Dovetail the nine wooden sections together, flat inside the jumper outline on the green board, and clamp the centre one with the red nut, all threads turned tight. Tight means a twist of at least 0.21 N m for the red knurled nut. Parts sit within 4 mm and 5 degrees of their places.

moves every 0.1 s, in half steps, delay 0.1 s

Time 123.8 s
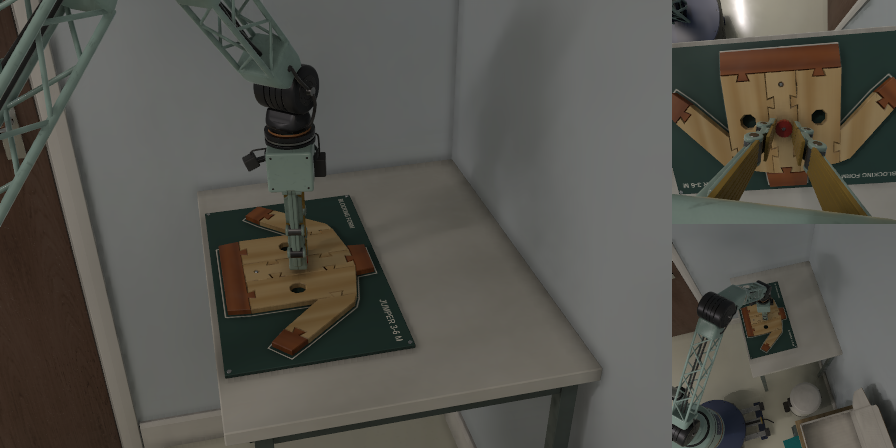C532 R475714566500600500497500600032e432545495

hold
hold
R500500500500508500500
R500500500500516500500
R500500500500520500500
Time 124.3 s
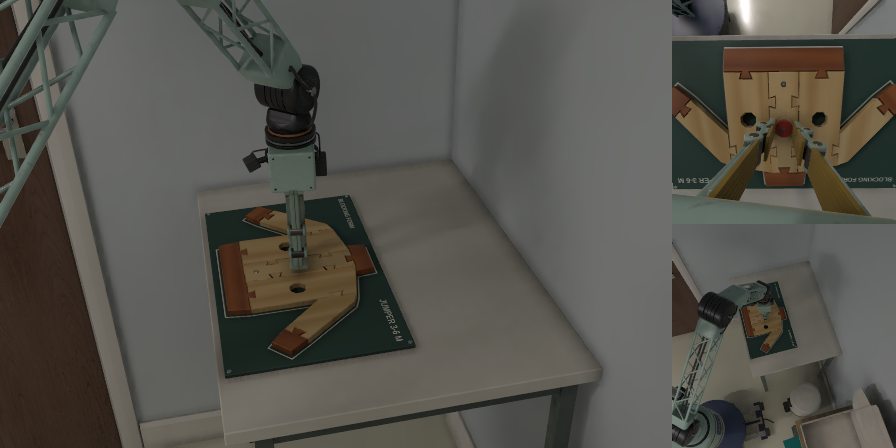C532 R475714566500600500496500600032e432545496

R500500500500518500500
R500500500500510500500
R500500500500504500500
hold
hold
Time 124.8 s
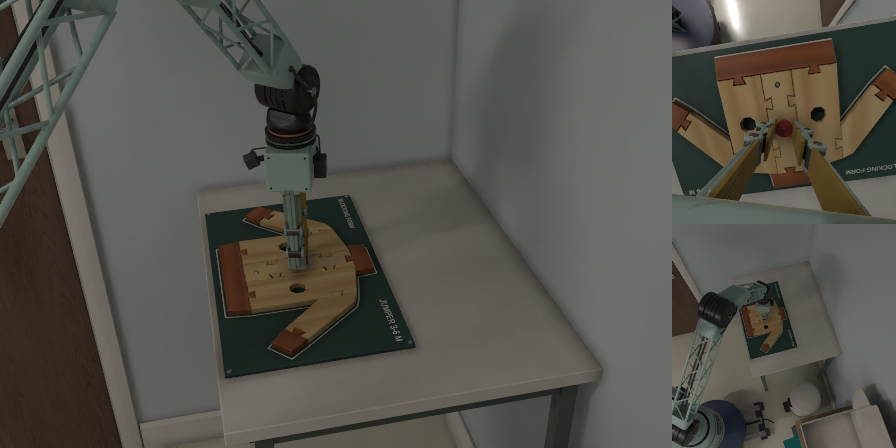C532 R475714566500600500509500600032e432545495

R500500500500508500500
R500500500500516500500
R500500500500520500500
R500500500500518500500
R500500500500512500500
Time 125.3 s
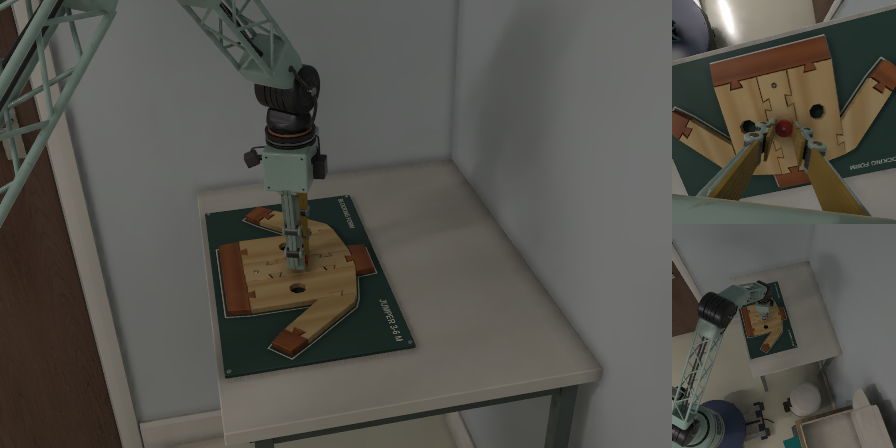C532 R475714566500600500519500598032e432545496

hold
hold
R500500500500534500500
R500500500500568500500
R500500500500580500500
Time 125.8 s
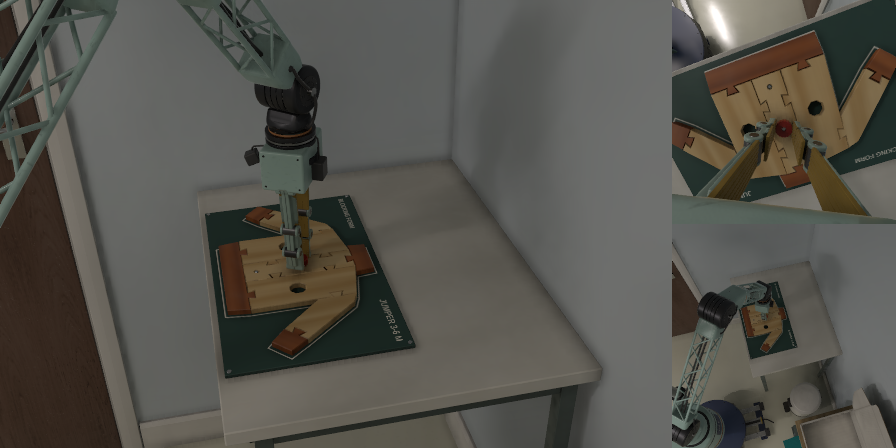C532 R475714566500600500534500594032e432545495

R500500500500580500500
R500500500500580500500
R500500500500582500500
R500500500498580501500
R500500500498580501500
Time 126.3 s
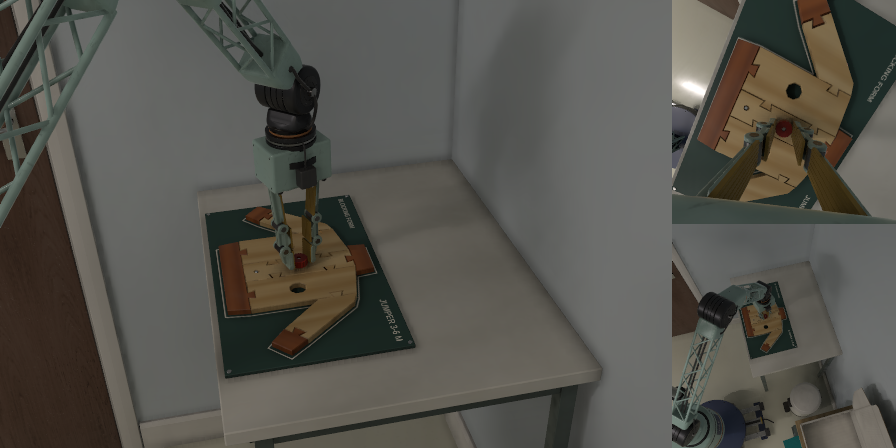C532 R475714566499600500593501537032e432545496

R500500500499578498500
R499500498500564500500
R499498498500542500510
R499498498500524500509
R500498500500512500500
